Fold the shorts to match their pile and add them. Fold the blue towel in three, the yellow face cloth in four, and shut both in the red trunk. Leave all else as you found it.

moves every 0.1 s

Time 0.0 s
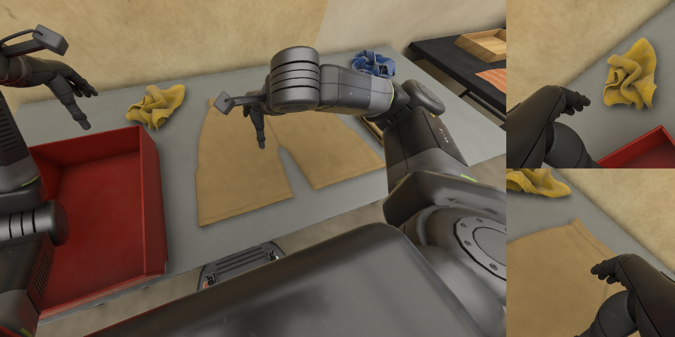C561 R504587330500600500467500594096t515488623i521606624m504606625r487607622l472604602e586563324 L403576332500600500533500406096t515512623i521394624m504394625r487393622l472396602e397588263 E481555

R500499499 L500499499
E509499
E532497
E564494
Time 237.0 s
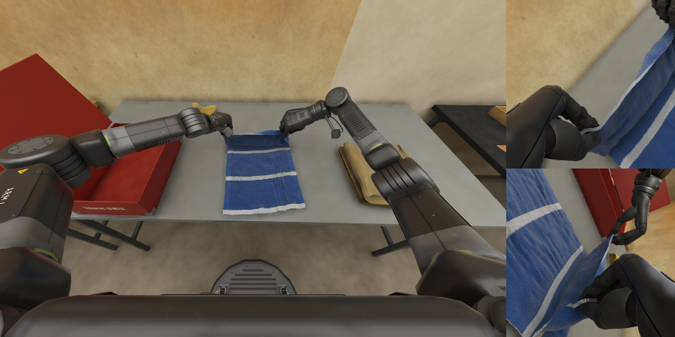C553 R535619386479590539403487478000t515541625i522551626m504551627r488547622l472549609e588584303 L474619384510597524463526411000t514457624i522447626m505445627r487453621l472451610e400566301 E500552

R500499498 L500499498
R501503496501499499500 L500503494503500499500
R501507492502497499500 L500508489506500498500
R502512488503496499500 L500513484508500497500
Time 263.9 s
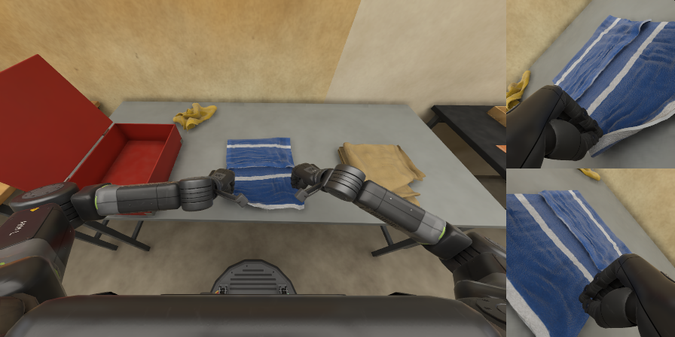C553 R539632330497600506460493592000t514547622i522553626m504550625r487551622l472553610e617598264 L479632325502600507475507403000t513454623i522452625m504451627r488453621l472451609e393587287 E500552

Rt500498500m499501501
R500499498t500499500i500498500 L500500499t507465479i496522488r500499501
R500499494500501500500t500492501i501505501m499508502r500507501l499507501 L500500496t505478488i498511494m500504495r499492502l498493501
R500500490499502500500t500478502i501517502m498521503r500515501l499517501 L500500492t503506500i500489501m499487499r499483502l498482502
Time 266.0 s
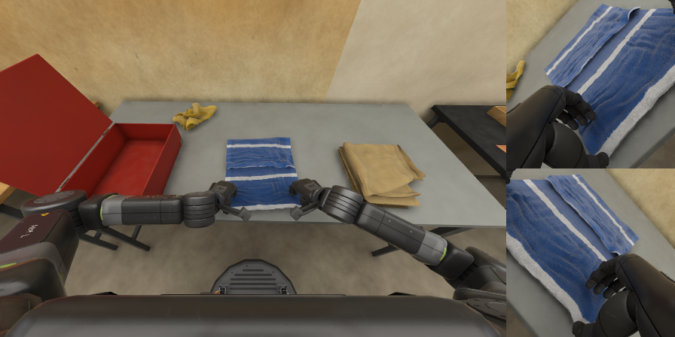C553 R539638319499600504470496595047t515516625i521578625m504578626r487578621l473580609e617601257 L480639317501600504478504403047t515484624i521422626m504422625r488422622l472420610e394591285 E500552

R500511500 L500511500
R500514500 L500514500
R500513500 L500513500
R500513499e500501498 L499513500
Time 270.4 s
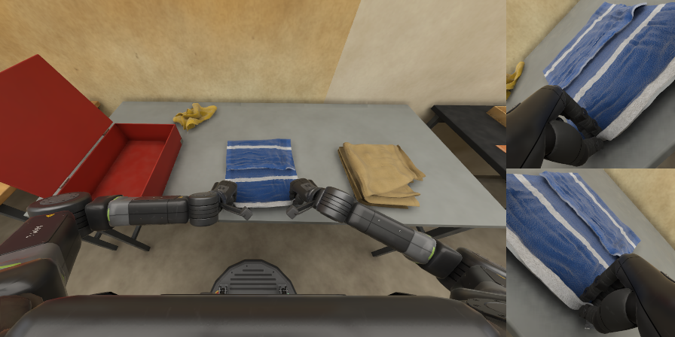C553 R538643324498600506470493595000t515538625i521551626m502550625r487547622l472549610e615603258 L480643321501600507478507403000t515465625i521450625m507449626r488453622l472451609e395592286 E500552

R499475513498500499500 L499475514498500500500
R499477515498500499500 L499478515498500500500
R499482515 L499483514
R499488511499500500500 L499488511499500500500
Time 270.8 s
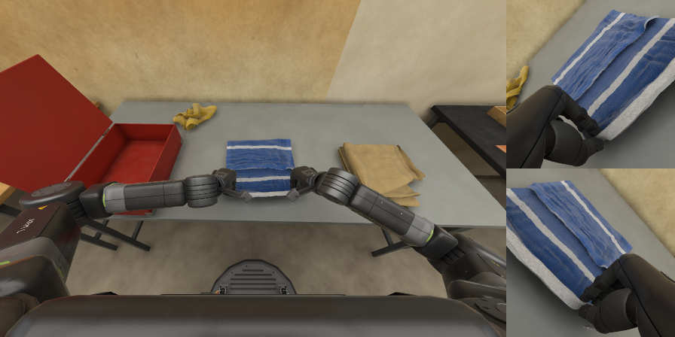C553 R538634329499600504470496595000t515538625i521551626m502550625r487547622l472549610e614602266 L480634327501600504478504403000t515465625i521450625m507449626r488453622l472451609e395587289 E500552

R499494506 L499493506
hold
hold
R500499499
L500500500
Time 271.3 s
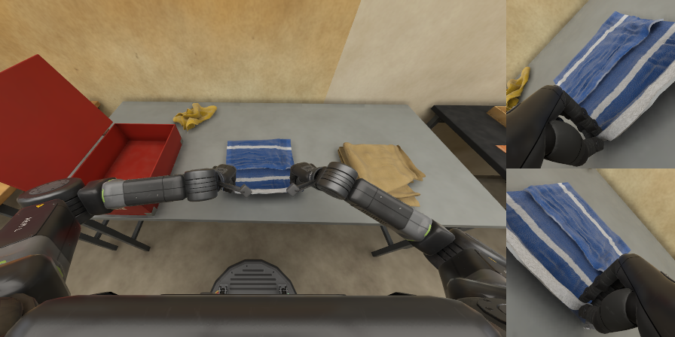C553 R538632331499600503470496595000t515538625i521551626m502550625r487547622l472549610e613601267 L480632329501600504478504402000t515465625i521450625m507449626r488453622l472451609e395586290 E500552

hold
hold
R500500499
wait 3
R500495506499500499500 L499495506499500501500
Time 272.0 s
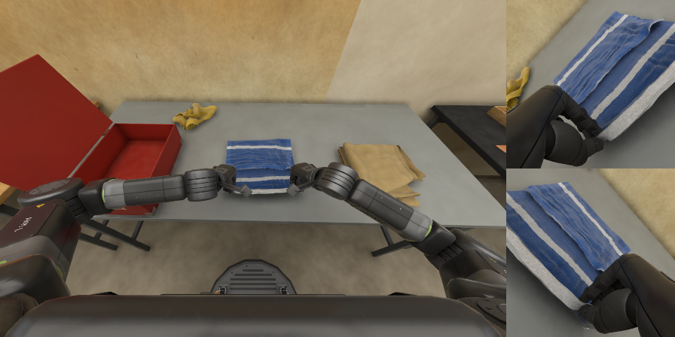C553 R538632331499600503470496595000t515538625i521551626m502550625r487547622l472549610e613601267 L480632329501600504478504402000t515465625i521450625m507449626r488453622l472451609e395586290 E500552

R499490514498500499500 L499490514498500501500e502489509
R498485522497500499500 L499485522497500501500
R498483526496500499500 L498484526496500501500
R498482528496500499500 L498482527496500501500
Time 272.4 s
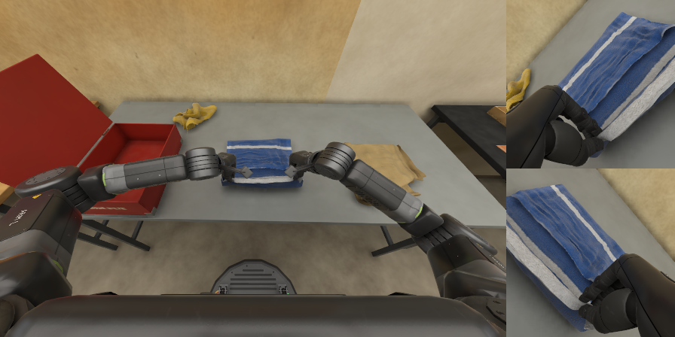C553 R537626340501600498470502595000t515537625i521551626m502550625r487547622l472549610e609600275 L479626338499600499478498402000t515465625i521450625m507449626r488453622l472451609e397581294 E500552

R499482526497500499500 L498482526497500500500
R499485521498500499500 L499484521498500500500
R499489514499500499500 L500489514498500500500
R499494506 L500494506
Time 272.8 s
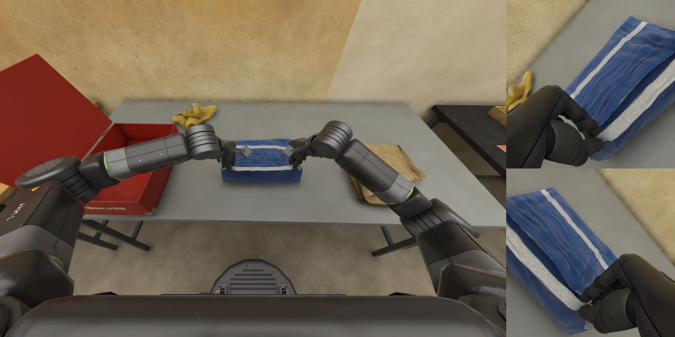C553 R537621348502600495470505595000t515538625i521551626m502550625r487547622l472549610e605597283 L479621346499600495478495403000t515465625i521451625m507449626r488453622l472451609e399577297 E500552

R500497501500500500500
hold
hold
R500499499
hold
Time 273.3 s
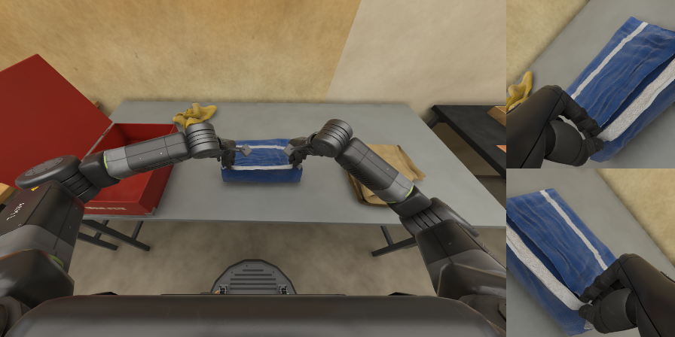C553 R537621348502600495470505595000t515538625i521551626m502550625r487547622l472549610e604597284 L479621346499600495478495403000t515465625i521451625m507449626r488453622l472451609e399577298 E500552

B505500500
B517501500
B532502500
B544502500
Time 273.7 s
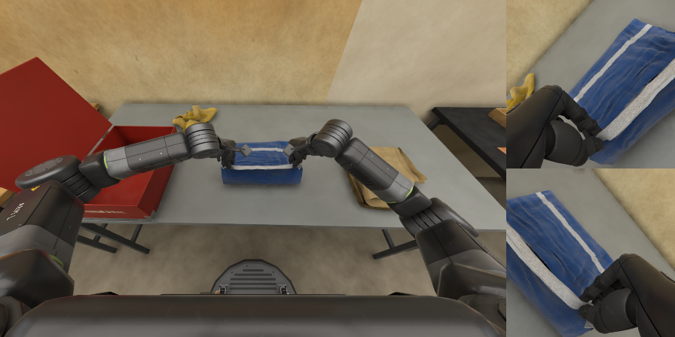C553 R537620349502600496470504595000t515538625i521551626m502550625r487547622l472549610e604597286 L479620347499600496478496402000t515465625i521450625m507449626r488453622l472451609e399577300 E500552

B548502500
R499501503499500500500 B546503501
R500498497 B537502501
B523501500
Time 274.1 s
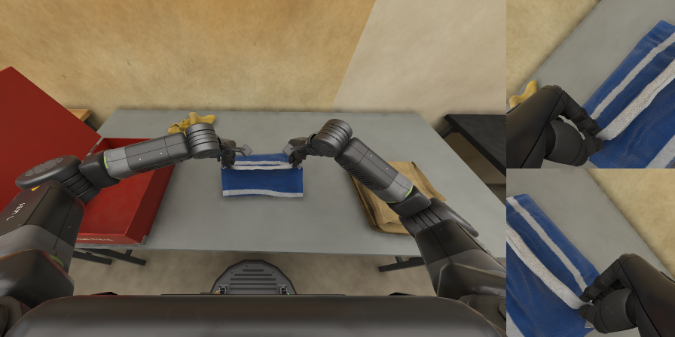C554 R537622347502600494470506595000t515538625i521551626m502550625r487547622l472549610e604597281 L479622345499600494478494403000t515465625i521451625m507449626r488453622l472451609e399577295 E500552

hold
hold
hold
hold
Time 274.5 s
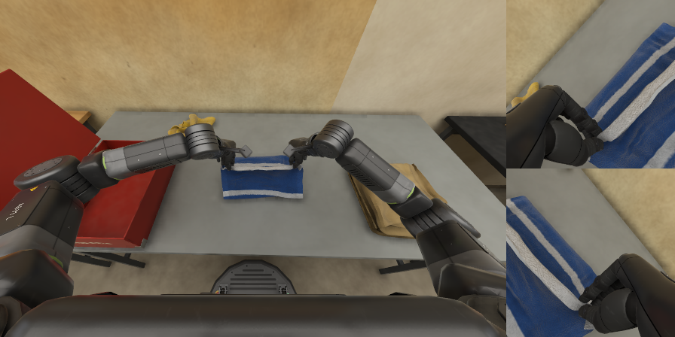C553 R537620347502600495470505595000t515538625i521551626m502550625r487547622l472549610e605597284 L479620346499600496478496402000t515465625i521450625m507449626r488453622l472451609e399577298 E500552

hold
hold
hold
hold
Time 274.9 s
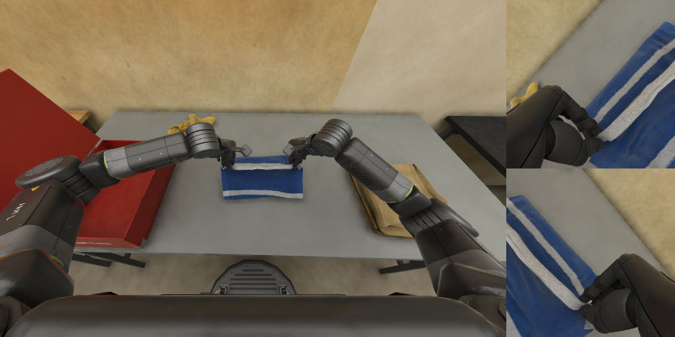C553 R537621348502600495470506595000t515538625i521551626m502550625r487547622l472549610e604597283 L479621346499600495478495403000t515465625i521451625m507449626r488453622l472451609e399577297 E500552

hold
hold
hold
hold
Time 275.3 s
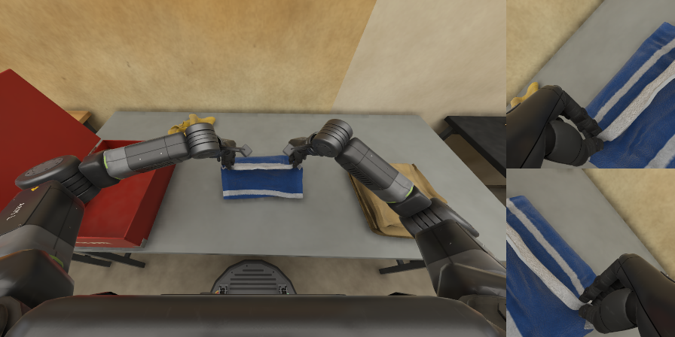C553 R537621348502600495470505595000t515538625i521551626m502550625r487547622l472549610e604597284 L479621346499600495478495402000t515465625i521450625m507449626r488453622l472451609e399577298 E500552

hold
hold
R500500504497500499500 L500500502497500501500
R500501509494500498500 L499501507493500502500
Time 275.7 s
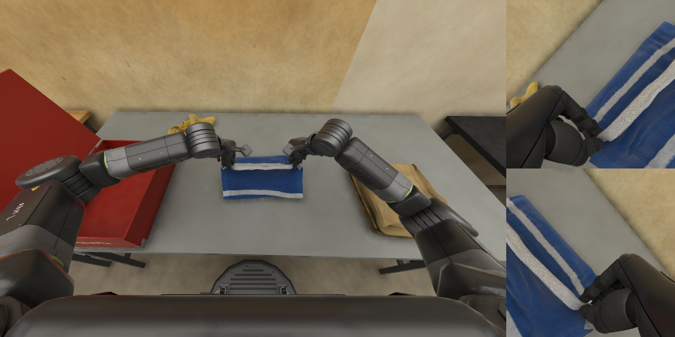C553 R537621349502600493470507595000t515538625i521551626m502550625r487547622l472549610e604597285 L479621346499600493478493403000t515465625i521451625m507449626r488453622l472451609e400577298 E500552

R500504514490500497500 L499504512490500502500
R500506517488500496500 L498507514488500503500
R500509518488500496500 L498509515487500503500
R500511518488500496500 L498510515487500503500
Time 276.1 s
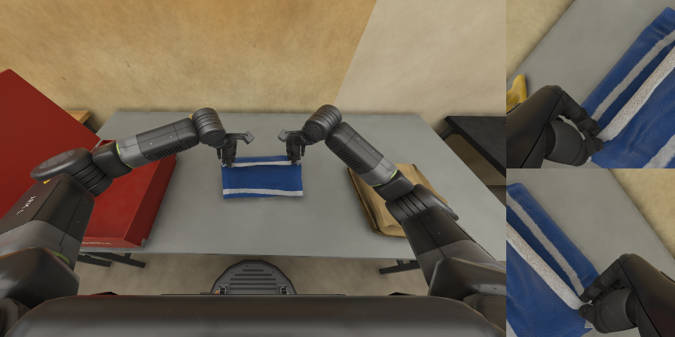C553 R537624355507597477471524593000t515538625i521551626m502550625r487547622l472549610e597594292 L478624351495597477479476405000t515465625i521451625m507449626r488453622l472451609e405576302 E500552

R501513517488500496500 L498513514488500503500
R501514516488500496500 L498515514488501503500
R501518516488500496500 L497518514488501504500
R502521516488500496500 L497521514488500504500
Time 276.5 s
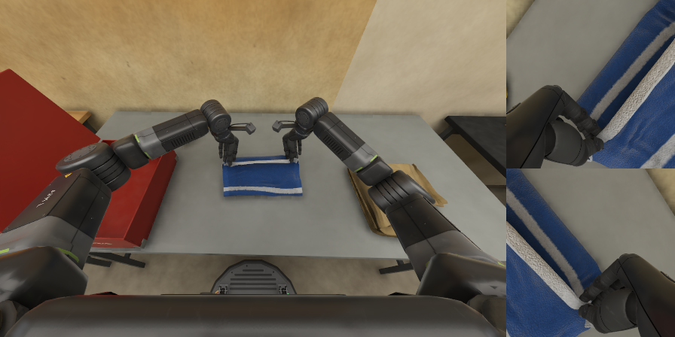C553 R537630361512591460472542587000t515538625i522551626m502550625r487547622l472549610e587591300 L478630357491591459480458411000t515465625i521451625m507449626r488453622l472451609e414576306 E500552

R502523515489500496500 L497523513489500503500
R502523513491500496500 L497523511490500503500
R503519509493500497500 L496520508492500503500
R503515506495500497500 L496516506494500502500
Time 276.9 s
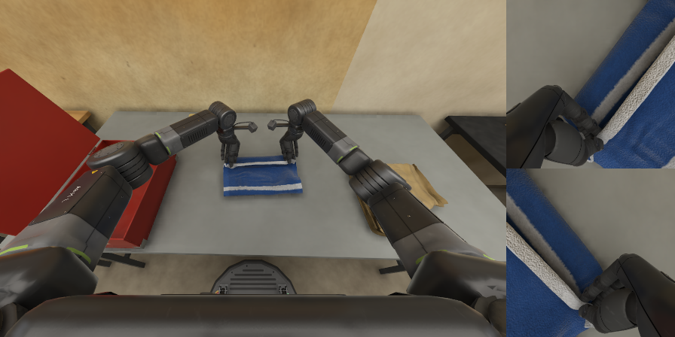C553 R537639366516584448474554580000t515538625i522551626m502550625r487547622l472549610e575588305 L478638361489584447481446418000t515465625i521451625m507449626r488453622l472451609e426578309 E500552

R503508503 L496509503
hold
hold
hold
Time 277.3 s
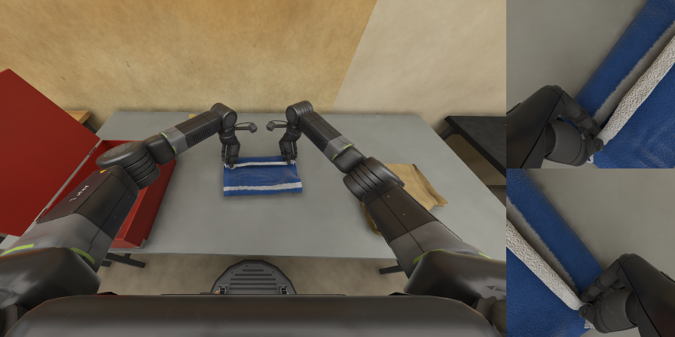C553 R537641367517582445475557578000t515538625i522551626m502550625r487547622l472549610e573588306 L478641362488582444481443420000t515465625i521451625m507449626r488453622l472451609e428578310 E500552

hold
R503500500 L497500500501500501500
R503499501502501500500t504535482i497481491m502493496r500503500l500503500 L497500500502500500500t504463481i498518491m498509494r500497500l500497501
R503499502504501501500t502514494i499499499m501505499r500508500l499509501 L497499501504500500500t502484493i500499499m498497498r499489501l499489502
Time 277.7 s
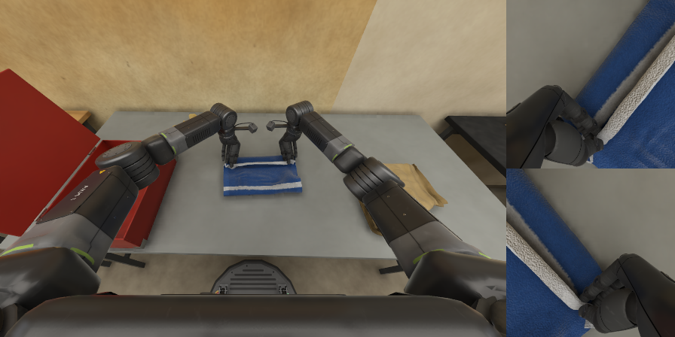C553 R537641368516583447475556579000t516538625i522551626m502550625r487549622l472551609e573588306 L478641363489583445481444419000t515464625i521450626m505449625r488451622l472449609e428579309 E500552

R503499501505500501500t500492500i499513500m501515501r499518500l499520501 L496499501505500500500t500505499i500485500m498484500r499478502l499482501
R503499501505500501500t499486500i499517499m501514500r500521501l501519500 L496499501505500500500t500512500i500483501m500484500r500485500l501482500
R502498502505500501500t499482501i499516498m502515500r501514500l501513499 L497500501505500499500t500516501i499483499m500485500
R500498502505500501500t499490500i500509499m501508500l501505499 L500499501505500499500t500510500i500491499m500494500r501496498l501494499
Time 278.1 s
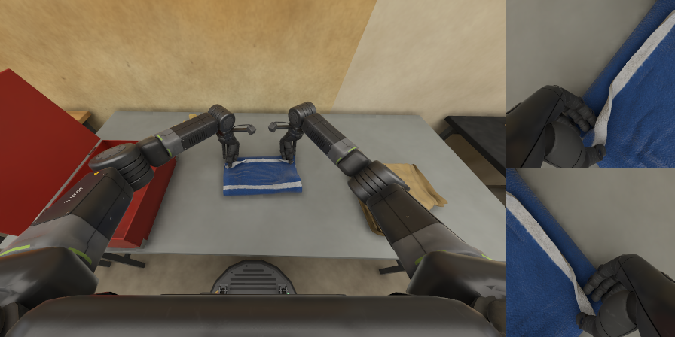C553 R538641369515587452474550583028t515525624i521569625m504568625r488569622l472571610e576589305 L477642364489587452481450415030t515475624i521431626m504430625r487434622l472430610e425579309 E500552

R500498501505500501500t500497500i500502500m500503500 L499498502505500499500t500503500i500498499m500499500
R500499500504500501500t500501500 L500498501504500499500t500499500
R500499500i500498500 Lt500497500i500499500m500499500r500501500l500501500
R500499500501500501500i500499500 L500499499501500500500t500493499i500501500m500501500r500503500l500503500
